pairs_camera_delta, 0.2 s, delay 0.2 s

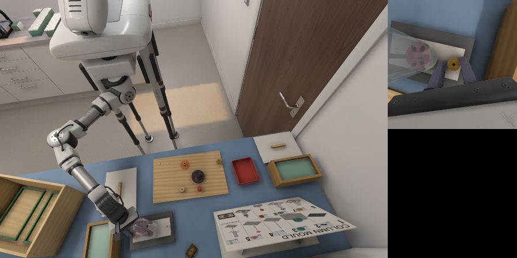R -259 456 787, 29 79 55, -82 50 -28, 32. Base. Camera 932, -5 -55 -83

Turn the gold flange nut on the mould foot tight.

position x=-9 y=-6 z=+4 rotation rx=+0.2 ry=+0.0 rz=-0.3 grip=-1 | base forward=+0 left=+0 turn_left=+0.0
